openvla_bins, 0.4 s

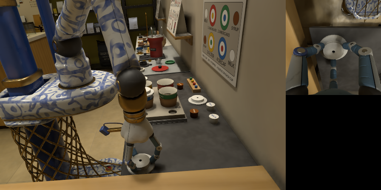R -8 196 592, 9 90 42, 49 -41 77, 55, tips 0 -35 147, 31 18 147, -31 18 147. Base. Camera 453, -9 -90 -43

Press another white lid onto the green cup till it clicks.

131 108 133 128 126 127 68 128 133 126 122 125 126 133 125 126 128 128 128
